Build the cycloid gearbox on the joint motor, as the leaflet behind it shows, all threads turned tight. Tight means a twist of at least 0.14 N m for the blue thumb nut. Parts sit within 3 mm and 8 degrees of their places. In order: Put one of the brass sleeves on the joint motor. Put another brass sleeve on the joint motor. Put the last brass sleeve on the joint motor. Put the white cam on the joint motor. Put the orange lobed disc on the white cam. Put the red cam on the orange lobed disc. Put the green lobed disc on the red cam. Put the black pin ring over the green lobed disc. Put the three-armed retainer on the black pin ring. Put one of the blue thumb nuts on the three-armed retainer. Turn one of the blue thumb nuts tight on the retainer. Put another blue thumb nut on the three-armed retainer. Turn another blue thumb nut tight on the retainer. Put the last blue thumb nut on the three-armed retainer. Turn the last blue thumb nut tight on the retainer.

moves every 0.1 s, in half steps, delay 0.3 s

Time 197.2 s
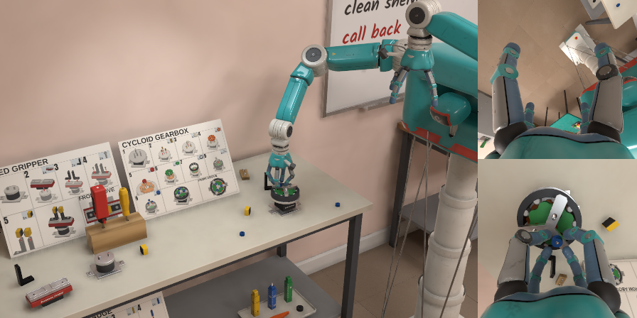C527 R531758714500600500405500532028t500479623i521500623m500521623r479500623e564655755 L611632609500600501447499585126t500573623i573500623m500427623r427500623e666606569

R502500500500408500500
R502502500500436500500
R502504502500464500500
R502502502500486500500
hold
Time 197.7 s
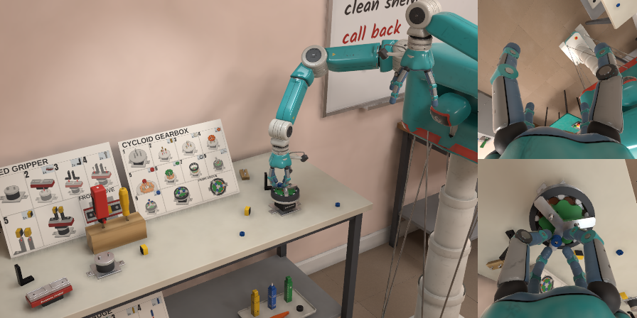C527 R531759714500600500424500435028t500479623i521500623m500521623r479500623e564656756 L611632609500600501447499585126t500573623i573500623m500427623r427500623e666606569

hold
Rt500505500i495500500m500495500r504500500
hold
Rt500505500i495500500m500495500r504500500
Rt500505500i495500500m500495500r505500500
Ri496500500m500496500r505500500
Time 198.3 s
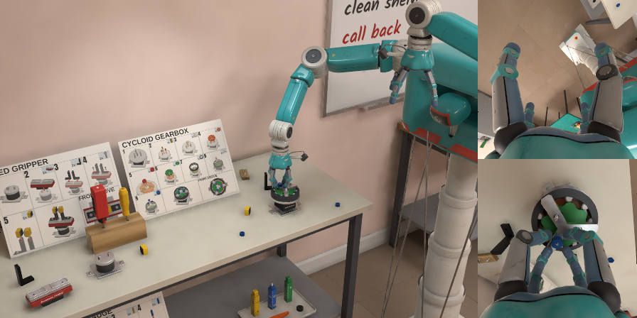C527 R531759714500600500431500428024t500481623i519500623m500519623r480500623e564656756 L611632609500600501447499585126t500573623i573500623m500427623r427500623e666606569

Rt500501499i498500499m500498499r501500499
Rt500505497i493500496m500493496r506500497
Rt500509494i487500492m500487492r512500493
Rt500513493i482500489m500481489r518500490
Rt500517490i477500485m500476484r523500485
R500494500500522500500t500520487i473500481m500473480r526500481
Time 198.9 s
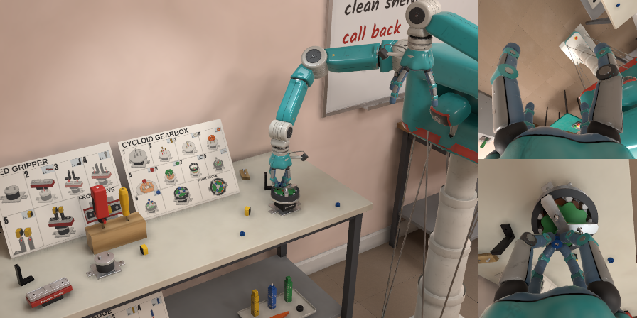C527 R531760714500600500431500428014t500486623i513500622m500514623r485500622e564656756 L611632609500600501447499585126t500573623i573500623m500427623r427500623e666606569

R500494500500564500500m500473480
R500494500500594502500m500473481r525500482
R500494500500604502500i474500482e500492498
R500494500500606500500i474500481
R500494500500606500500
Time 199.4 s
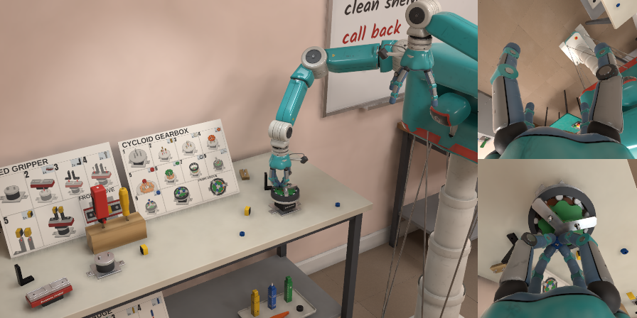C527 R531760714501600500412501452011t500487622i512500621m500512622r487500621e564657756 L611632609500600501447499585126t500573623i573500623m500427623r427500623e666606569

R502494500500606500500
R502494500500606500500e496492493
R502494500500606500500
R502494500500606502500
R502494500500606502500
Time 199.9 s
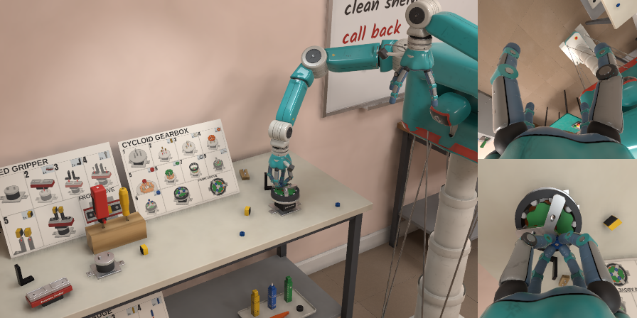C527 R531760714500600500411500546011t500487622i512500621m500512622r487500621e564656755 L611632609500600501447499585126t500573623i573500623m500427623r427500623e666606569

R502494500500604500500
R502494500500606500500
R502494500500606500500
R502494500500606500500e495490489
R502494500500606500500
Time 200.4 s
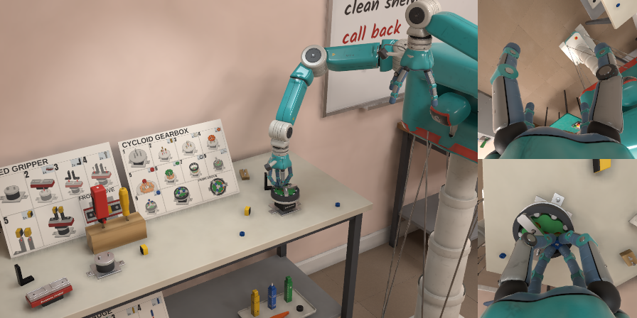C527 R531760714500600500488500599011t500488622i512500621m500512622r487500621e564654754 L611632609500600501447499585126t500573623i573500623m500427623r427500623e666606569

R502494500500606500500
R502494500500606500500
R502494500500606500500
R502494498500606500500
R502494498500606500500
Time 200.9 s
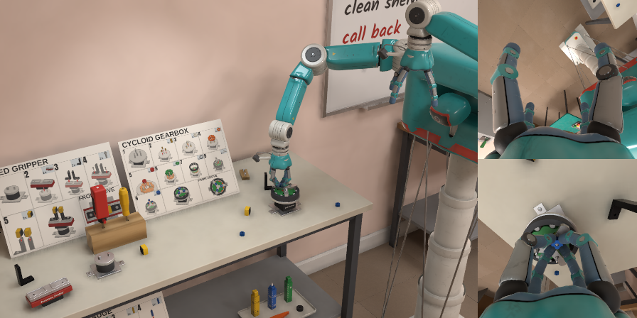C527 R531760714500600500569500573011t500488622i512500621m500512622r487500621e563653752 L611632609500600501447499585126t500573623i573500623m500427623r427500623e666606569

R502494498500606500500
R502494498500606500500m500472480r526499482
R500494498500606500500e497488486
R500494498500606500500
R500494500500604500500
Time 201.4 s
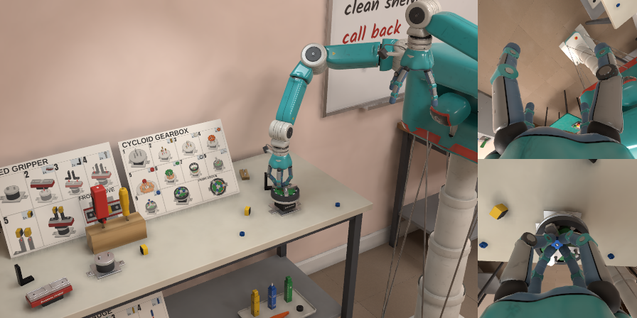C527 R531760714500600500597500474011t500488622i512500621m500512622r487500621e563652751 L611632609500600501447499585126t500573623i573500623m500427623r427500623e666606569

R500494500500606500500
R500494500500606500500
R500494500502606500500
R500494500502606500500
R500494500500584500500
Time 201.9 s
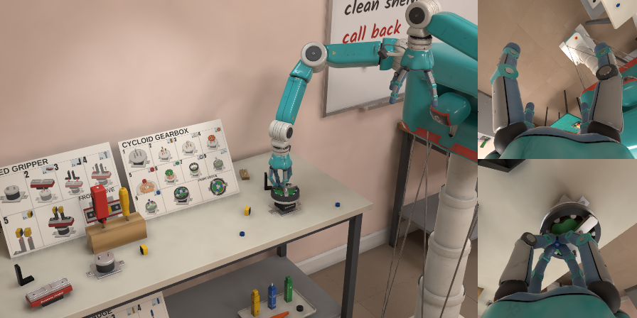C527 R531760714500600500533500405011t500488622i512500621m500512622r487500621e562649748 L611632609500600501447499585126t500573623i573500623m500427623r427500623e666606569

R500494500500542500500
hold
hold
Rt500515491i480499487m500479486r520499488
Rt500505497i493500496m500492496r507500496
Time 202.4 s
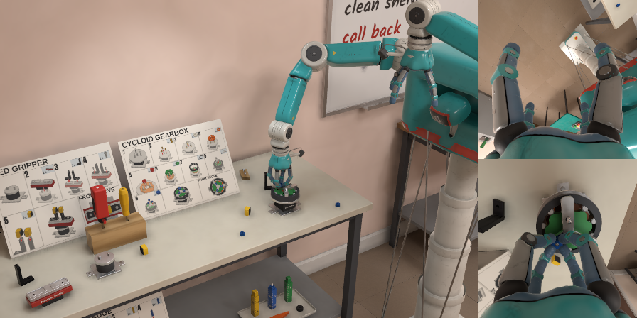C527 R531760714500600500466500406011t500487622i512500621m500512622r487500621e562648746 L611632609500600501447499585126t500573623i573500623m500427623r427500623e666606569

R500492500t500499500i501500500m500501500r499500500
Rt500498500i502500500m500502500r498500500
R502494502t500498500i502500500m500503500r497500500
Rt500497500i503500500m500504500r496500500
Rt500498499r497500500
Ri503500500m500504500
Rt500498500i503500500m500504500r498500500
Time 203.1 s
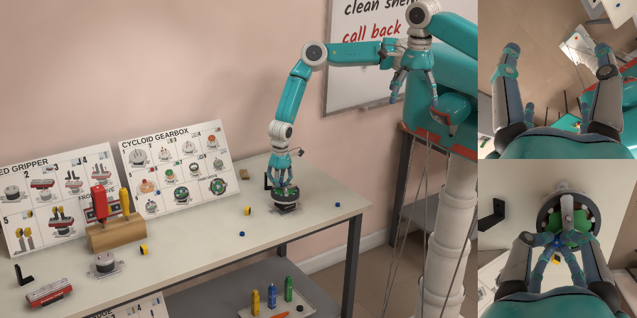C527 R531759714500600500467500406016t500484623i515500622m500514622r485500622e562647746 L611632609500600501447499585126t500573623i573500623m500427623r427500623e666606569

Rt500497501i503500501m500503501r497500501
Ri503500501m500503501
Rr498500501
R500494502
R500492502500494500500i501500500
R502492500498482500500
R502496500498446500500
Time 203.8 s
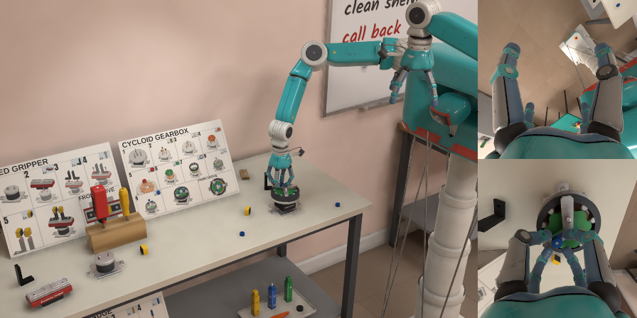C527 R531759714500600500467500406028t500479623i520500623m500521623r479500623e562647746 L611632609500600501447499585126t500573623i573500623m500427623r427500623e666606569

R502498502500412500500
R500496502500394502500
R500496500498390500500
R502498502500392500500
R502498500500390500500e500506502
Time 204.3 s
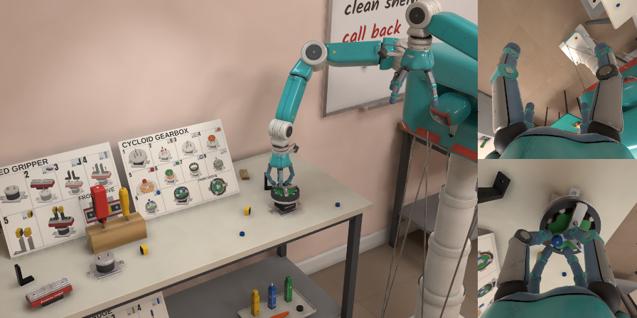C527 R531758714500600500514500401029t500479623i521500623m500521623r479500623e562648748 L611632609500600501447499585126t500573623i573500623m500427623r427500623e666606569

R502496500500390500500
R500496500498392500500
R502498502498392500500
R502498502498390500500
R502496502500388500500
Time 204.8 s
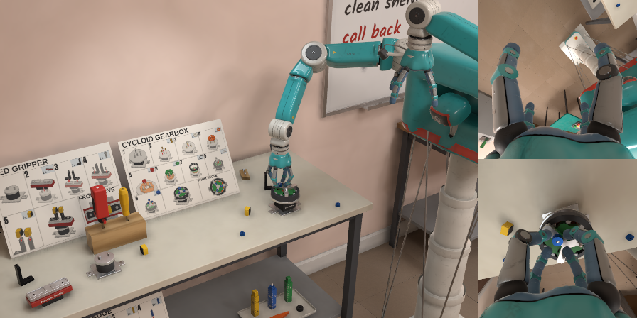C527 R531758714500600500591500459029t500479623i521500623m500521623r479500623e562650750 L611632609500600501447499585126t500573623i573500623m500427623r427500623e666606569

R500496500500392502500
R500498500498390502500
R502498502498390500500e500502502
R502496502500390500500
R502496500500392500500
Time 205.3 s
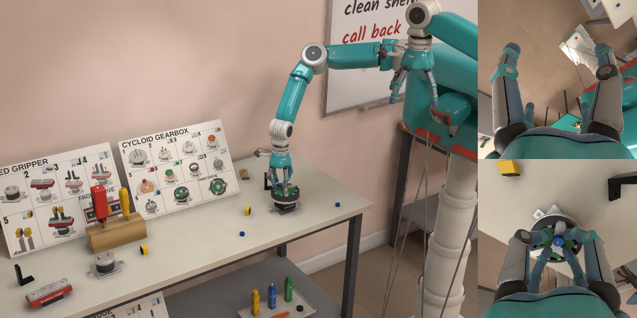C527 R531758714500600500583500556029t500479623i521500623m500521623r479500623e563652753 L611632609500600501447499585126t500573623i573500623m500427623r427500623e666606569

R502498502500390500500
R500498502500390500500
R500498502500390500500
R500496500498392500500
R502496500498392500500
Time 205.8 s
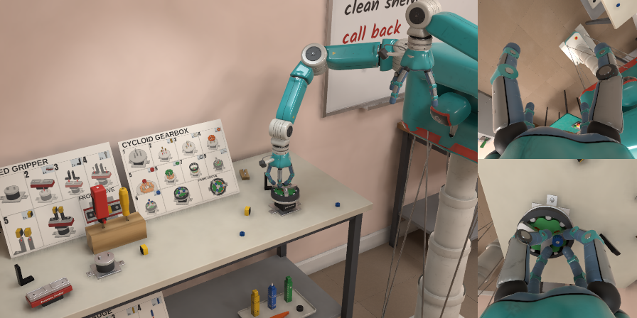C527 R531758714500600500496500600029t500479623i521500623m500521623r479500623e564653754 L611632609500600501447499585126t500573623i573500623m500427623r427500623e666606569

R502498502500392500500e500500500
R502498502500392500500
R502496500500390500500
R502498502500390500500
R500498500500390500500
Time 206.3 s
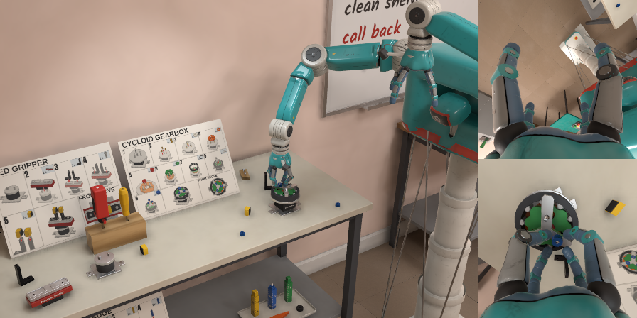C527 R531758714500600500413500550029t500479623i521500623m500521623r479500623e564654755 L611632609500600501447499585126t500573623i573500623m500427623r427500623e666606569

R500496502500392500500
R502496500498396500500
R502502502498420500500e500502498
R500506502500448500500
R500504500500474500500
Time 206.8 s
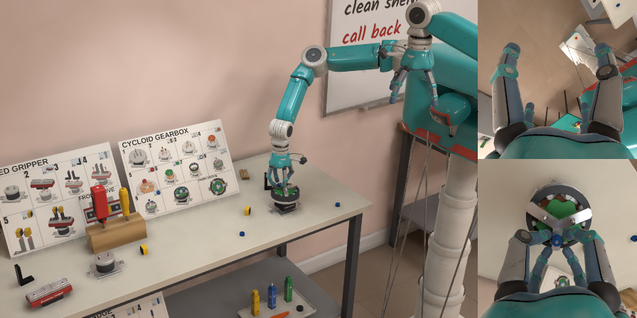C527 R531758714500600500412500453029t500479623i521500623m500521623r479500623e564655756 L611632609500600501447499585126t500573623i573500623m500427623r427500623e666606569

hold
hold
hold
Rt500504500i495500500m500496500r504500500
hold
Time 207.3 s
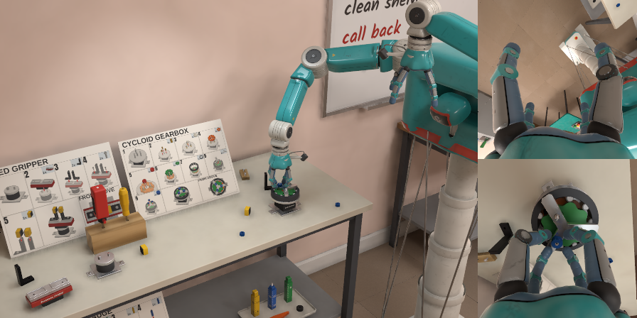C527 R531760714500600500432500427029t500479623i521500623m500521623r479500623e564656756 L611632609500600501447499585126t500573623i573500623m500427623r427500623e666606569

Rt500504500i495500500m500495500r504500500
Rt500504500i495500500m500495500r504500500
Rt500504500i496500500m500495500r504500500
Rt500503499i495500498m500496498r504500498
Rt500510495i485500492m500485492r515500492
Rt500514491i479500486m500480487r520500487
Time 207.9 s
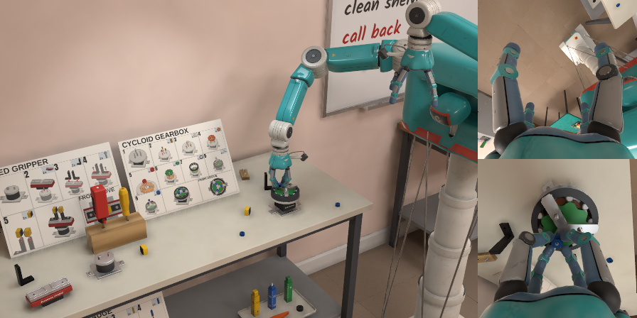C527 R531760714500600500432500427019t500484623i516500623m500516623r483500623e564656756 L611632609500600501447499585126t500573623i573500623m500427623r427500623e666606569

R500496500500524500500i480500488m500481489r519500489
R502494500500566500500t500514492i480500488m500482489r519500489
R502494500500596500500t500515491i477500485m500479486r522500486
R500494500500604500500t500517490i476500483m500477484r524500484
R502494500500606500500
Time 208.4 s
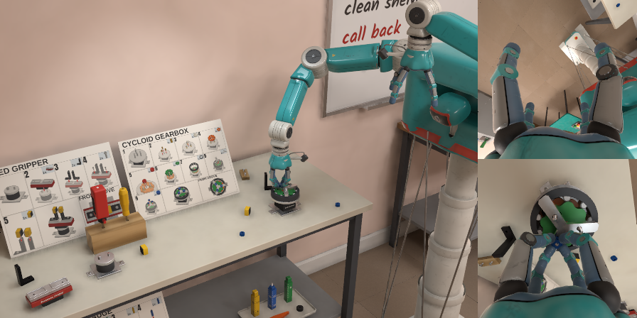C527 R531760714500600500427500431012t500487622i512500622m500512621r487500621e564656756 L611632609500600501447499585126t500573623i573500623m500427623r427500623e666606569

R502494500500606500500e496492493
R502494500500606500500
R502494500502606500500
R502494500500606500500
R502494500500606500500t500517489i475500482m500476483r525500483
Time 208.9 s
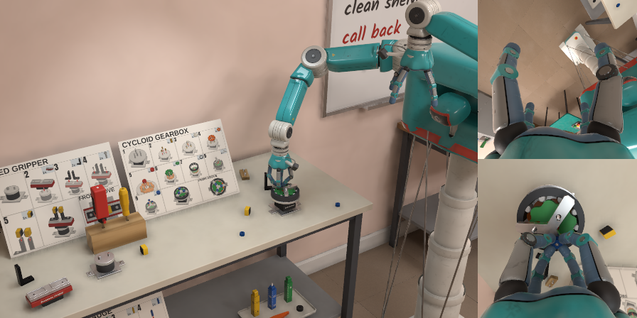C527 R531760714500600500402500518011t500487622i512500622m500512621r487500621e564656755 L611632609500600501447499585126t500573623i573500623m500427623r427500623e666606569

R502494500500606500500t500519487i472500479m500473480r528500480
R502494500500606500500t500521485i471500477m500471478r529500477
R502494500500606500500r529500478
R502494500502606500500i470500477e498490492
R502494500502606500500i470500476m500470477r530500477
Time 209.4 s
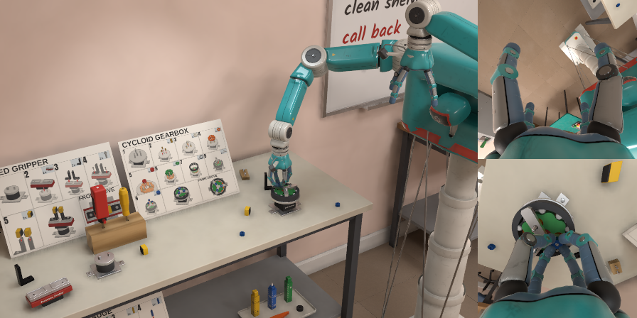C527 R531760714500600500469500595011t500487621i512500621m500512621r487500621e564655754 L611632609500600501447499585126t500573623i573500623m500427623r427500623e666606569

R502494500500608502500t500521485r530500476
R502494500500606502500
R502494500500606500500i469500475m500470476
R502494500500606500500e495492489
R502494500500606500500
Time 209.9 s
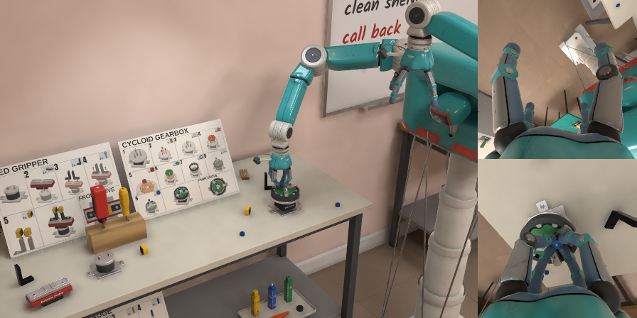C527 R531760714500600500562500579011t500488621i512500621m500512621r488500621e563654753 L611632609500600501447499585126t500573623i573500623m500427623r427500623e666605569

R502494500500606500500
R500494500500608500500
R500494500500606500500
R500494500500606500500
R500494500502606500500
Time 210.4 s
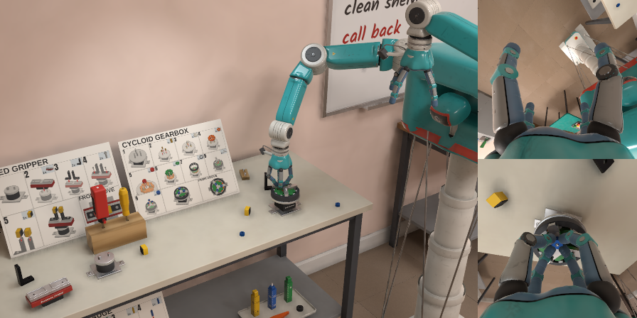C527 R531760714500600500600500492011t500488621i512500621m500512621r488500621e563652751 L611632609500600501447499585126t500573623i573500623m500427623r427500623e666606569

R500494500502606500500e496488484
R500494500500606500500
R500494500500606500500
R500494500500606500500
R502494500500606500500
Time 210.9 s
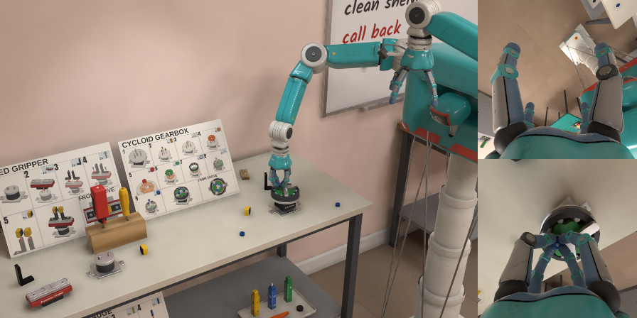C527 R531760714500600500549500413011t500488621i512500621m500512621r488500621e562650749 L611632609500600501447499585126t500573623i573500623m500427623r427500623e666606569

R502494500500584500500
R500494500500542500500
hold
hold
hold
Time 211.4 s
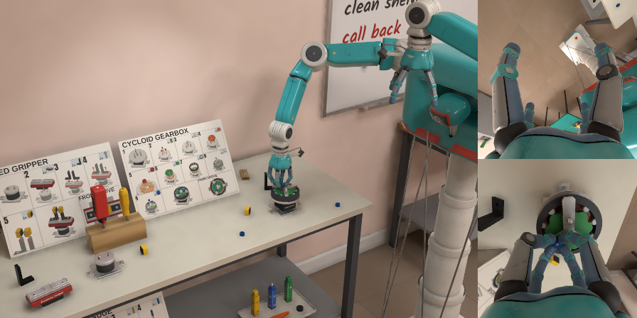C527 R531760714500600500466500406011t500488621i512500621m500512621r488500621e562648746 L611632609500600501447499585126t500573623i573500623m500427623r427500623e666606569

Rt500512493i482500489m500483490r517500490
R502492500t500501500i499500500m500499500r501500500
Rt500499500i501500500m500501500r499500500
Rt500498500i502500500m500503500r498500500
Rt500497499i503500499m500503499r497500499
R502496502t500496500i506500500m500505500r495500500
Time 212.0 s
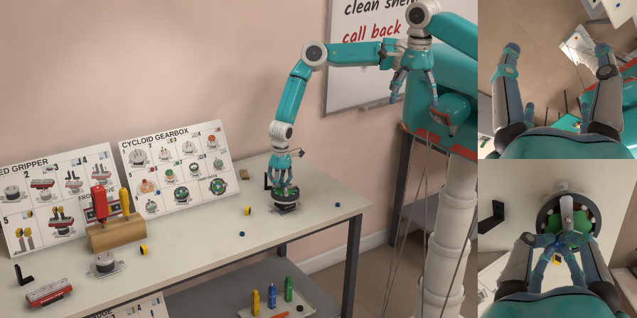C527 R531760714500600499465500406014t500486622i513500622m500513622r486500622e562648746 L611632609500600501447499585126t500573623i573500623m500427623r427500623e666606569

Rt500495500i506500500m500506501r495500500
Rt500496501i505500501m500505501r496500501
Ri503500501m500504501r497500501
hold
hold
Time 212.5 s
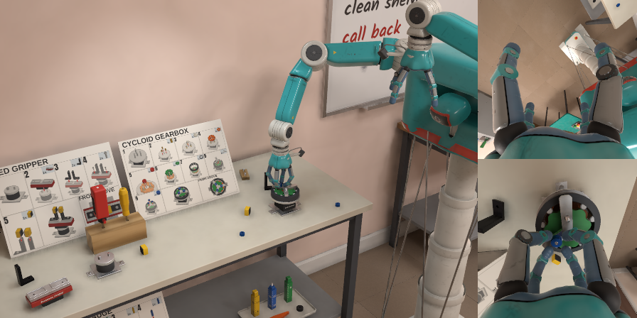C527 R531759714500600499465499406025t500480622i519500622m500519622r481500622e562647746 L611632609500600501447499585126t500573623i573500623m500427623r427500623e666606569

R500496502
R500494502500498500500i501500500
R502490502500492500500
R502492500500466500500
R502494500500426500500
R502498502500400500500
R502498502500392500500
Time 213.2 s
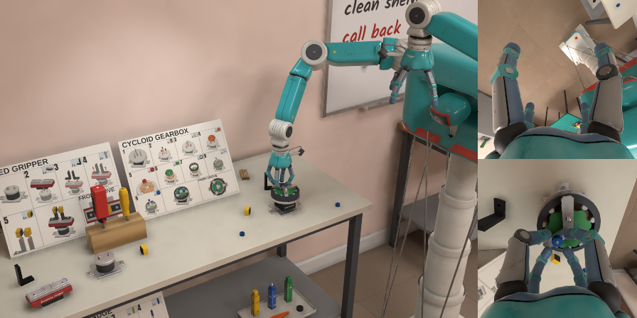C527 R531758714500600500470500405030t500478623i522500623m500521623r479500623e562647746 L611632609500600501447499585126t500573623i573500623m500427623r427500623e666606569

R500496502498390502500
R500496502498390500500
R502498500500392500500
R502498500500392500500e500506500
R502498500498390500500
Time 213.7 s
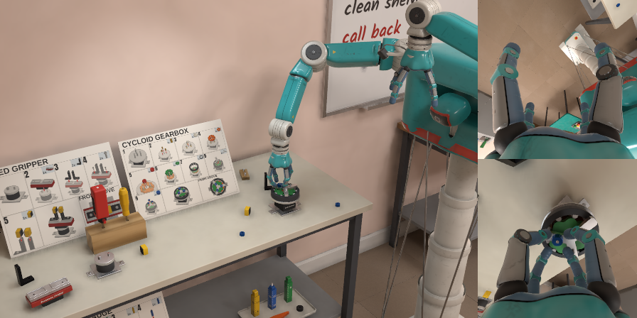C527 R531758714500600500559500419030t500478623i522500623m500521623r479500623e562649749 L611632609500600501447499585126t500573623i573500623m500427623r427500623e666606569

R500496500498390500500
R502498502500390502500
R501498504500392502500
R502496502500392500500
R502496502500390500500
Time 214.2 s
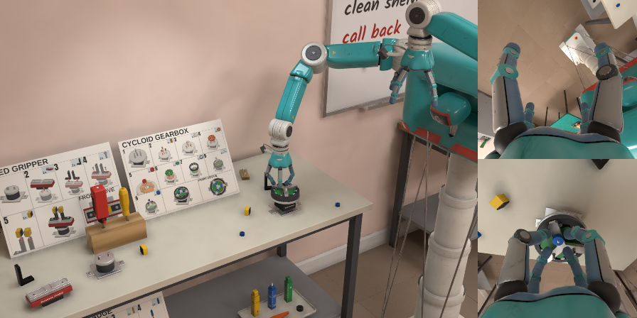C527 R531758714500600500600500507030t500478623i522500623m500521623r479500623e563651751 L611632609500600501447499585126t500573623i573500623m500427623r427500623e666606569

R502498500498390500500
R500498500498390500500
R500496502500390500500e500500500
R502496502500390500500
R502496498500390500500
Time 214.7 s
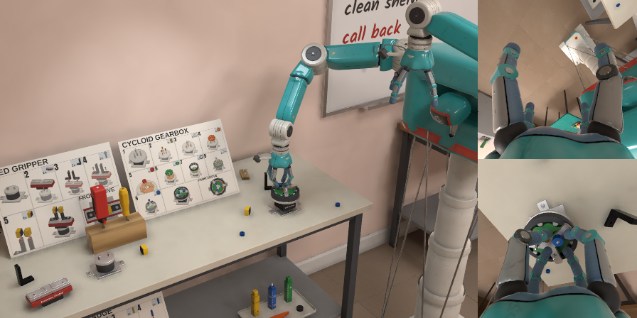C527 R531758714500600500547500588030t500478623i522500623m500521623r479500623e563653754 L611632609500600501447499585126t500573623i573500623m500427623r427500623e666606569

R502498502500392500500
R500498502500390500500
R502498502498390500500
R502498500498392500500
R502498500500392500500e500502498
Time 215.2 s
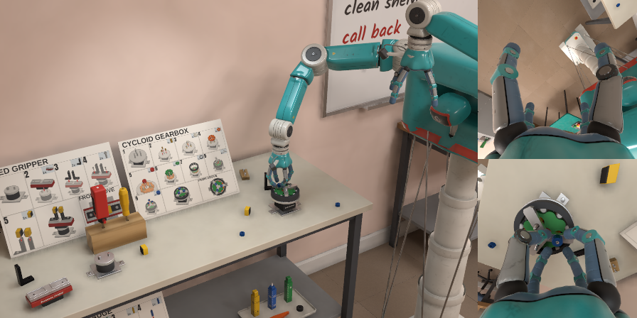C527 R531758714500600500458500591030t500478623i522500623m500521623r479500623e564654754 L611632609500600501447499585126t500573623i573500623m500427623r427500623e666606569

R500496500500390500500
R500496500500388500500
R500496502500390500500
R502496502500392500500
R502500502500408500500
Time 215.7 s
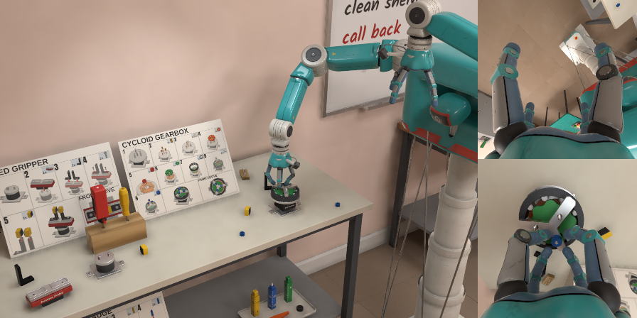C527 R531758714500600500400500502030t500478623i522500623m500521623r479500623e564655755 L611632609500600501447499585126t500573623i573500623m500427623r427500623e666606569

R502506502500434500500
R500506500500462500500
R500502500
hold
hold
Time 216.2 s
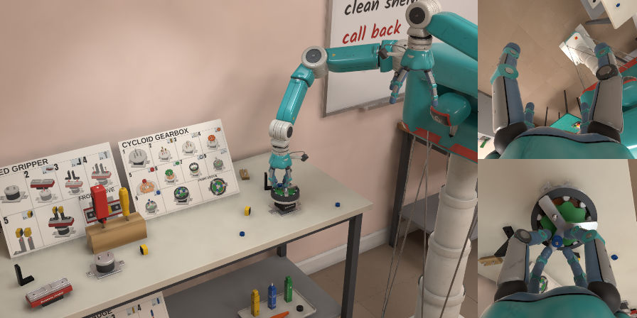C527 R531759714500600500429500430030t500478623i522500623m500521623r479500623e565656756 L611632609500600501447499585126t500573623i573500623m500427623r427500623e666606569

Rt500504500i496500500m500497500r503500500
Rm500496500r504500500
Rt500505500i495500500
Rt500505500i495500500m500496500r504500500
Rt500504500i495500500m500496500r504500500
Rt500505500i495500500m500496500r504500500
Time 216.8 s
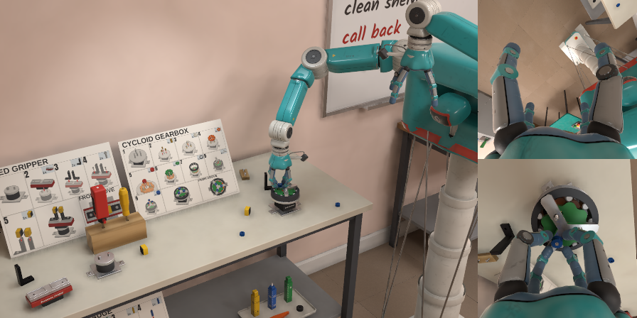C527 R531760714500600500431500428024t500482623i519500623m500519623r481500623e565657756 L611632609500600501447499585126t500573623i573500623m500427623r427500623e666606569

Rt500499500i495500500m500496500r504500500
Ri495500500m500496500r505500500
Rt500502499i498500499m500499500r501500500
Rt500515493i482500489m500484490r517500490
Rt500525485i468500475m500470477r531500476
Rt500530477i461500463m500463465r539500464
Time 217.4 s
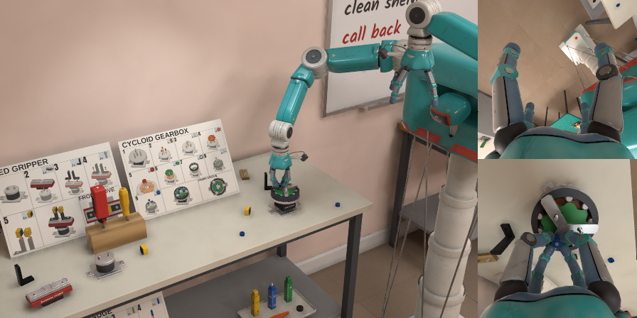C527 R531760714500600500431500428016t500485624i514500624m500514623r485500623e565657756 L612632609500600501447499585126t500573623i573500623m500427623r427500623e666606569

R500496500498508500500i462500464m500464467r537500466
R500496500498546500500t500528478e497496495
R500496500500586500500i463500465
R500496500502606500500
R500496500500612500500
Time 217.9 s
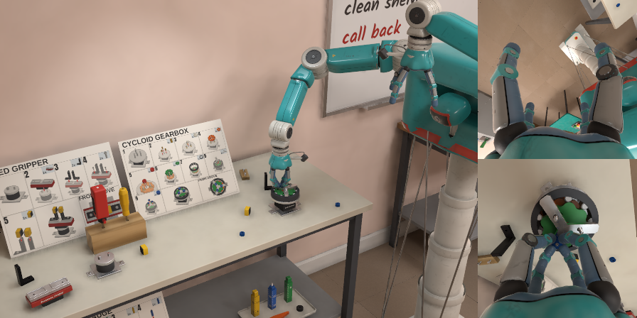C527 R531760714500600500426500432010t500488622i512500622m500512621r488500622e565657756 L611632609500600501447499585126t500573623i573500623m500427623r427500623e666606569

R500496500500612502500
R502494500500612502500
R502494500500612500500e496492493
R500496500500614500500
R502494500500612500500
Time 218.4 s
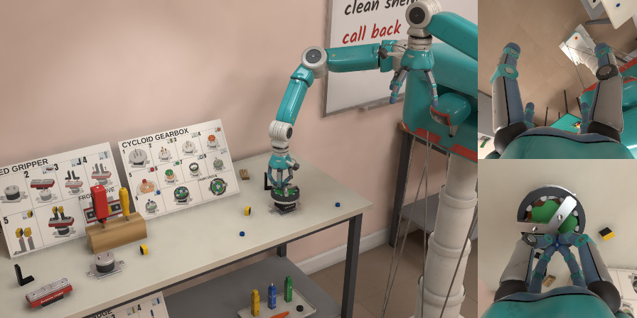C527 R531760714500600500403500524010t500488622i511500622m500512621r487500622e564656755 L611632609500600501447499585126t500573623i573500623m500427623r427500623e666606569

R502494500500612500500
R502496500500612500500
R502494500500612500500
R502494500500612500500e496492491
R502496500502612500500
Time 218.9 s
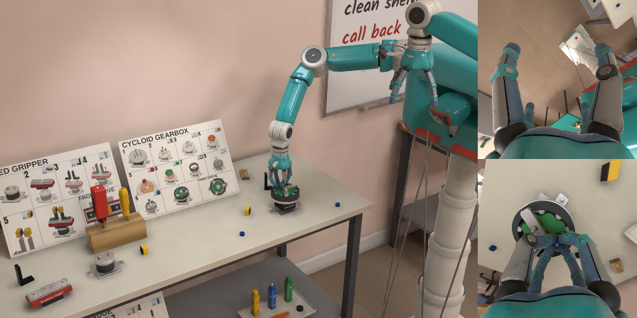C527 R531760714500600500471500596010t500488622i511500622m500512621r487500622e564655754 L611632609500600501447499585126t500573623i573500623m500427623r427500623e666606569

R502494500502612500500i463501465r536501467
R502494500500612500500i463501465r536501467
R502494500500612500500i463501466r536501467
R502494500500610500500i463501466r536501467
R502494498500594500500t500528478i463501466r536501467
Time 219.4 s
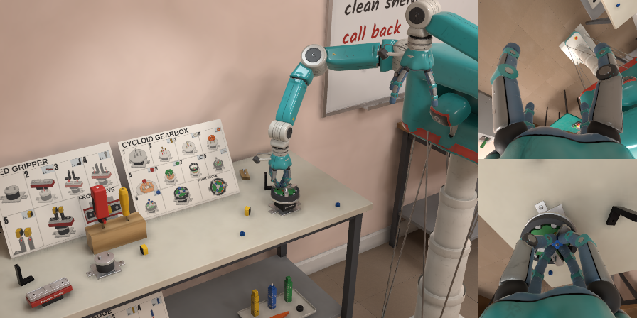C527 R531760714500600500568500574010t500488622i512500622m500512622r488500622e563653753 L611632609500600501447499585126t500573623i573500623m500427623r427500623e666606569

R502494498500578500500i463502466r536502467
R502494500500570500500i463502466r536502468e495492487
R502494500502568500500i463502466r536502468
R502494498502568500500i463502466r536502468
R502494500500568500500i463502466r536502468
